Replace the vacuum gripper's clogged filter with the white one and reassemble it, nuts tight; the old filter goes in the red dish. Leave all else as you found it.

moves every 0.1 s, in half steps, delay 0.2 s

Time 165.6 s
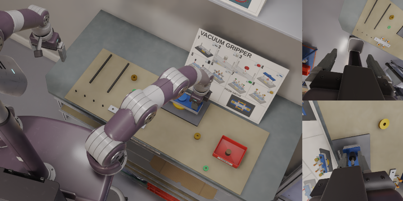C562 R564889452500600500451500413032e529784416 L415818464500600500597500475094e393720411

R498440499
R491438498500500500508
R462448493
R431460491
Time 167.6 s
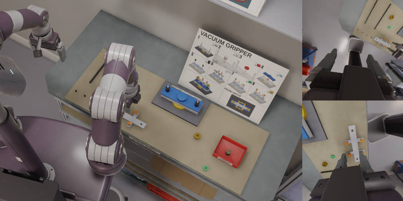C562 R488883442501600500450500413040e484761424 L415818464500600500597500475094e393720411

R498530496
R500508497
hold
hold
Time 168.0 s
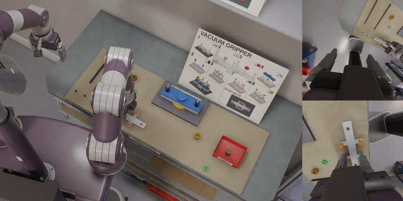C562 R486893442500600500450500413040e484768426 L415818464500600500597500475094e393720411

hold
hold
hold
R500500497
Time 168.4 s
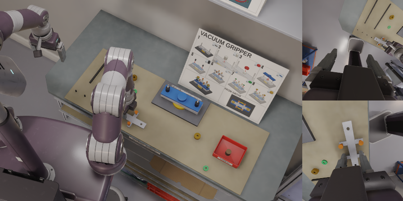C562 R486893442500600500450500413040e484768426 L415818464500600500597500475094e393720411

hold
hold
R501498498
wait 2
R500518497
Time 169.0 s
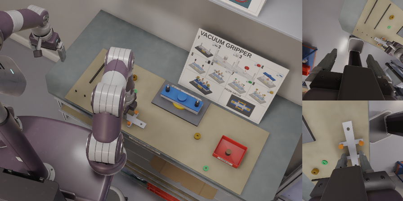C562 R486893442500600500450500413040e485768426 L415818464500600500597500475094e393720411

R500538497
R500542497
R498534499
R498522499
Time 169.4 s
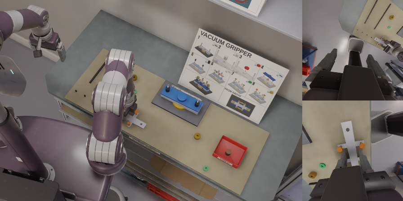C562 R486901442500600500450500413040e485775428 L415818464500600500597500475094e393720411

R500512497
R500504497
hold
hold
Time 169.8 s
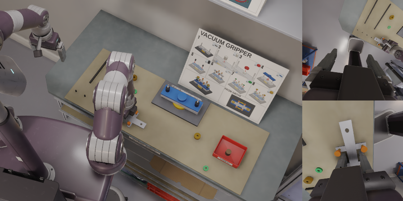C562 R486904442500600500450500413040e485778429 L415818464500600500597500475094e393720411

R501500498500502500482
hold
R498498499
hold
hold
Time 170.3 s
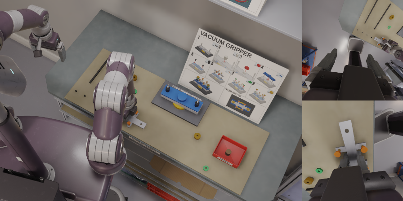C562 R487904442500600500450500414027e485778429 L415818464500600500597500475094e393720411

hold
R500468497
R501438498
R501414498
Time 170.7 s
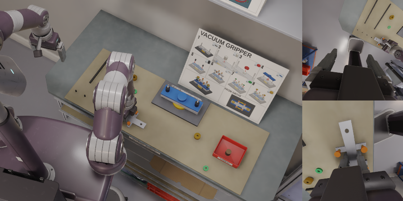C562 R486899442500600501450500414028e485776428 L415818464500600500597500475094e393720411

R503402500
R518404504
R537412511498498499500
R560434517
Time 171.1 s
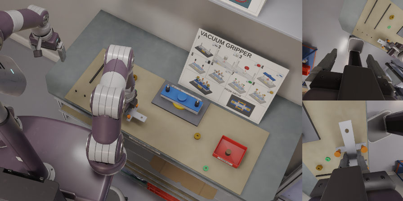C562 R488882442500600501450501414028e485758422 L415818464500600500597500475094e393720411

R581456523
R593476528
R597492529
R597498529
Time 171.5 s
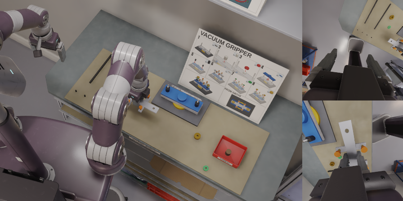C562 R507871448499600500451500413028e495752418 L415818464500600500597500475094e393721411

R596496527
R596496527
R596498527
R596500527
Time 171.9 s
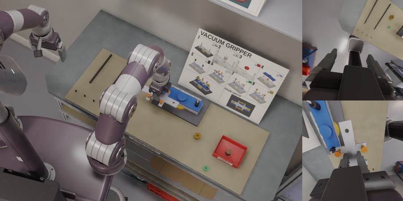C562 R528871455499600500451499413028e507757419 L415818464500600500597500475094e393720411

R591502527
R572508522501498498500
R550514514
R525508507
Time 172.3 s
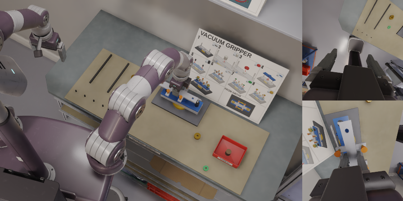C562 R546873461499600500451499413028e517767420 L416818464500600500597500475094e393720411

R507500501
R498502499
R497510498
R498508499
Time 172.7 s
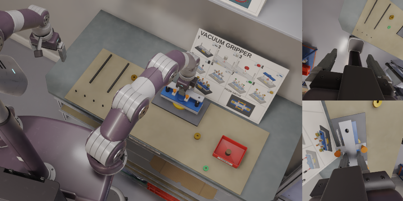C562 R548875461500600500451500413028e519770420 L415818464500600500597500475094e393720411

hold
hold
hold
hold
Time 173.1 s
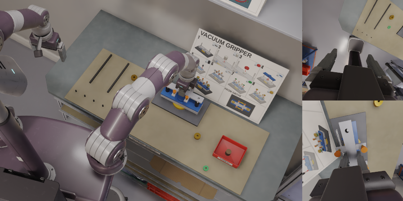C562 R549876461500600500451500413028e519771421 L415818464500600500597500475094e393720411

hold
hold
R496496499
hold
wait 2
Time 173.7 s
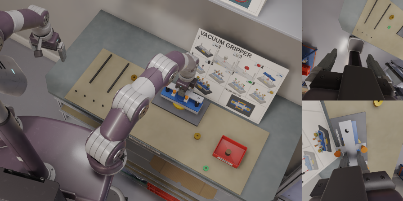C562 R548876461500600500451500413028e519771421 L415818464500600500597500475094e393720411

R498496496500502500500
R500498497
R500500497500502500500
R500504497
R498506499
R498506499
